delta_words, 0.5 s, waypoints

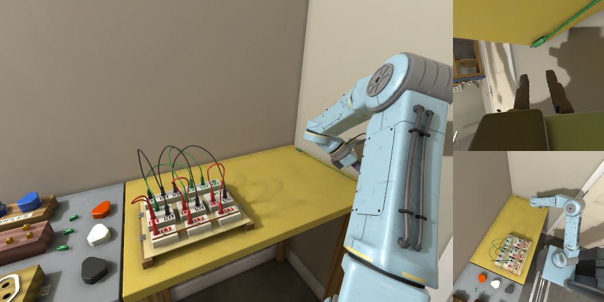R 429 352 581, 72 62 -31, 40 1 92, 27. Camera 426, -2 41 91, 100 4 0

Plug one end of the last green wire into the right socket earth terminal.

R right 24 down 32 away 1 tipnear 2 cw 7 tipright 4
